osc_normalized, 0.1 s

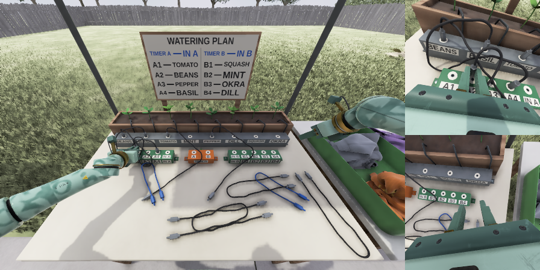R 558 -426 198, 48 16 -86, 33 -94 1, 34. L 600 333 71, 87 2 -50, 1 -100 -2, 13. Base. Head 0 43. Camera 158 0 574, 73 0 -68, 0 -100 0

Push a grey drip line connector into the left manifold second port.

[0.000, 0.000, 0.000, 0.000, 0.000, 0.000, 0.38, -0.001, -0.005, 0.000, 0.000, 0.000, 0.000, 1.00, 0.000, 0.000, 0.000, 0.000, 0.000]
